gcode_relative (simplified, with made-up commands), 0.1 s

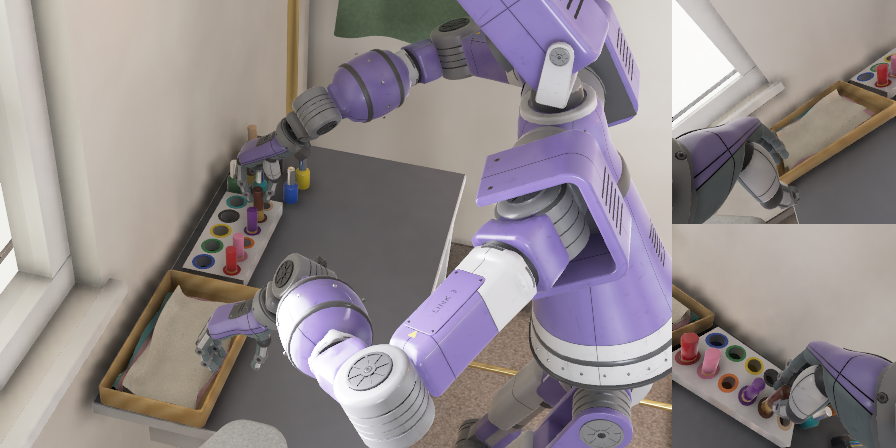R 550 -223 87, 0 0 -100, 100 0 0, 12, tips 15 32 124, 25 59 126, 6 59 125, -10 43 56. L 441 215 118, 1 0 -100, -100 0 -1, 42, tips 15 -18 124, 21 -75 125, 4 -75 125, -12 -76 122. Base. Camera 66 1254 1281, 17 -76 -63, -97 -25 4

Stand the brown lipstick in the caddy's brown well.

T1 G91 G1 X0.1 Y0.0 Z-1.5 A0.2 B-0.2 C0.0 S0.0
T2 G91 G1 X0.0 Y0.0 Z0.0 A0.0 B0.0 C0.0 S42.0
